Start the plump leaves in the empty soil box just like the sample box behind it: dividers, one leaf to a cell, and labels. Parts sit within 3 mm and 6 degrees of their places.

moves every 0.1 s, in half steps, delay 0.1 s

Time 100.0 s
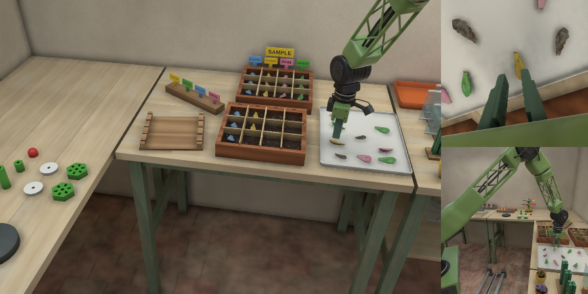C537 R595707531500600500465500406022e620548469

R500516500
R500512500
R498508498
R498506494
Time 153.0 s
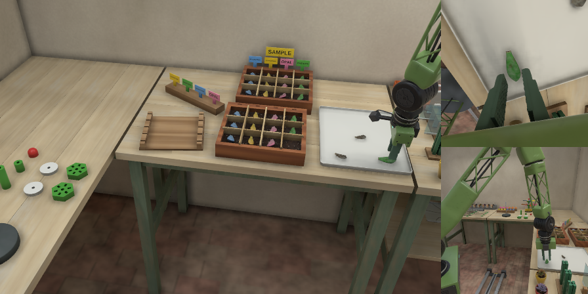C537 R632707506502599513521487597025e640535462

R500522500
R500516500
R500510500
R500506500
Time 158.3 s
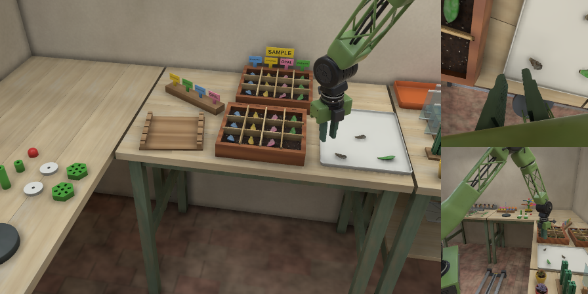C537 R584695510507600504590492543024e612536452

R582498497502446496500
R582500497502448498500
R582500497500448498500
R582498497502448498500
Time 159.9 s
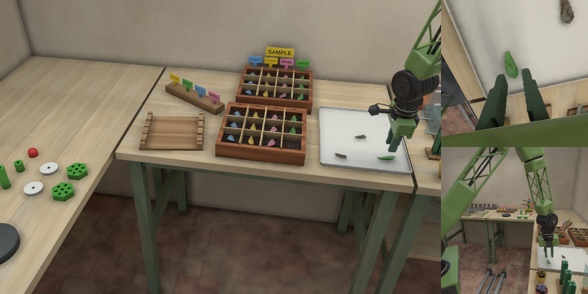C537 R631702509501599513508487599024e641532458

R504506502494502500500
R504514506486504501500
R504520508482506503500
R502522504484504503500
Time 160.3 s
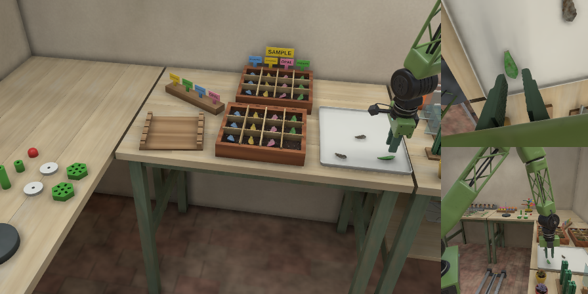C537 R631703510501600508510492599024e642534460

R502524502490502501500
R502526502
R500520500
R500514500
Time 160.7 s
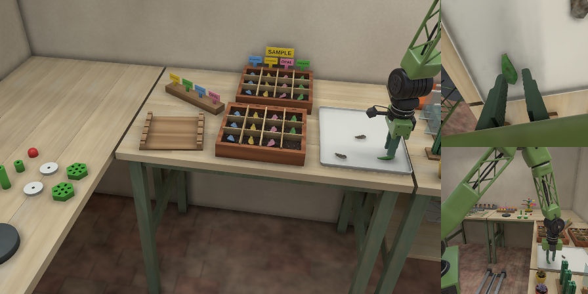C537 R632708510500600500512500599024e642538466

R500508498
R500506496
R498506494
R498506494
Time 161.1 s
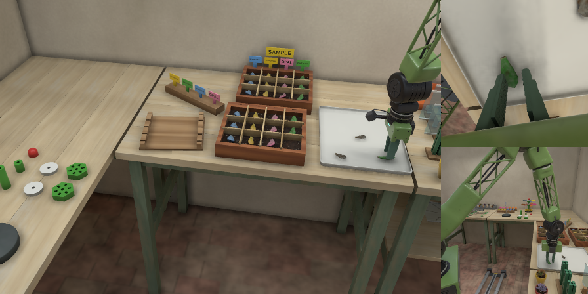C537 R632710510500600500512500599024e642540468

R498506494
R500504494
R500504494
hold
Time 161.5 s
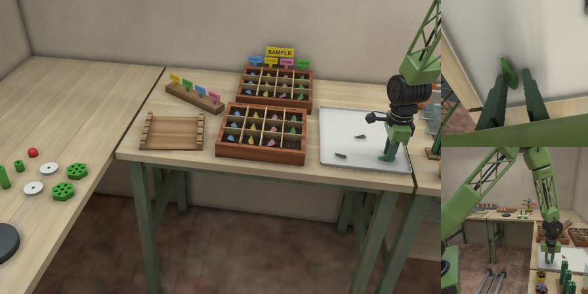C537 R631711509500600500512500599024e641540468

hold
hold
hold
R500498500
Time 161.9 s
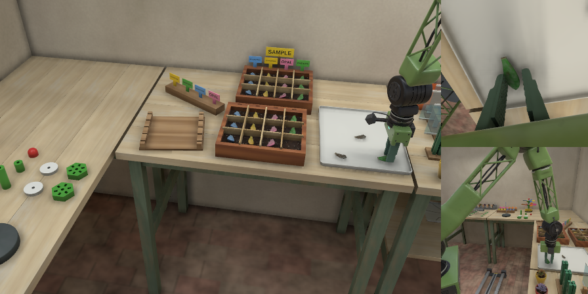C537 R632712508500600500512500599024e641540468

R500492500
R500484500
R500474500
R500468500
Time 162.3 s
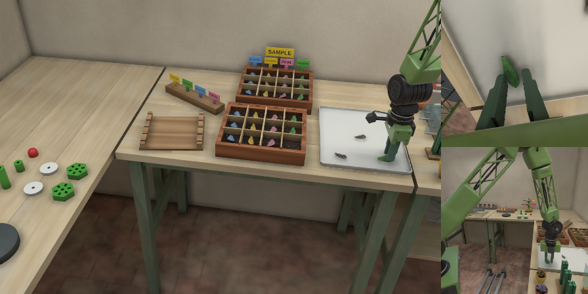C537 R632710508500600500512500599024e641539467

R500478500
hold
hold
hold
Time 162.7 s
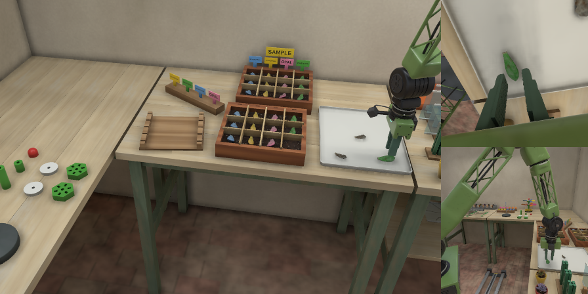C537 R632706508500600500512500599024e642536464

R500504500510492501500
R500510498518484499500
R500512496520480497500
R498518498514486499500
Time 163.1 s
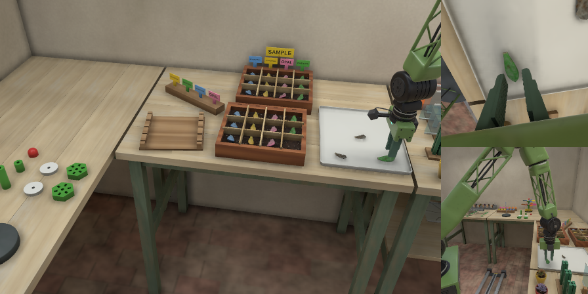C537 R632707508500600506506494600024e642536463

R498524500
R500524500
R500518500
R500510500
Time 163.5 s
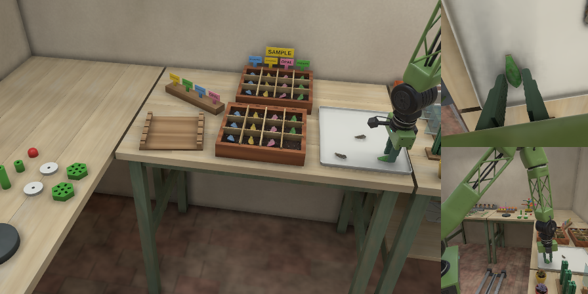C537 R631711508500599513500487599024e640538465

R500506500500500500497
R500504500
hold
hold
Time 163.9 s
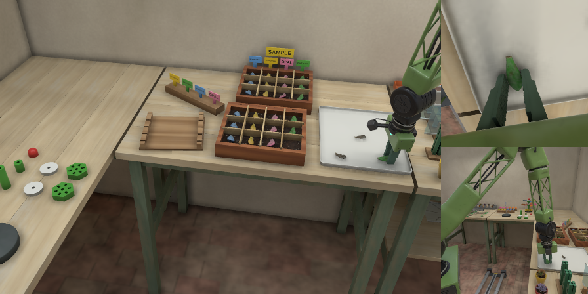C537 R631713508500599513500487599022e640539467

R500502502500500500497
hold
R500498502
R500488502500500500496
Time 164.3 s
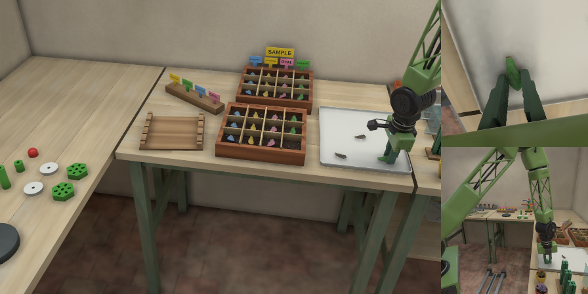C537 R631713508500599512500488599020e640540467

R500478500500500500490
R500470500500500500510
R500468500
R500474500
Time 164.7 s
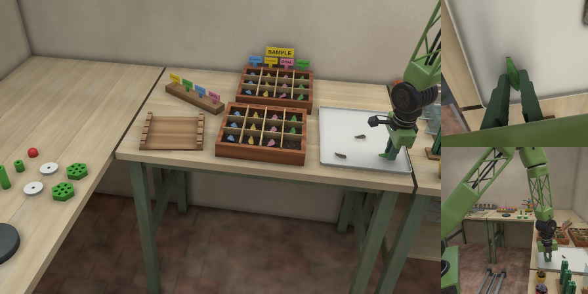C537 R631709508500599512500488599019e641537464

R500482500500500500491
R500492500
hold
hold
